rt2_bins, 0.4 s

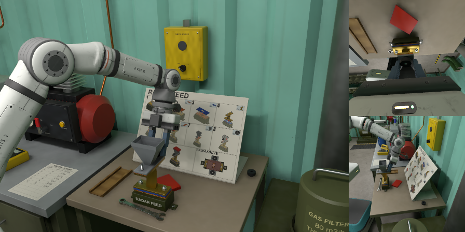R 592 -44 165, -39 -13 -91, 32 -95 -1, 35. Camera 68 -677 612, 64 67 -38, 71 -71 -5

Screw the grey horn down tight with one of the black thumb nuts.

0 126 136 128 128 128 128 178
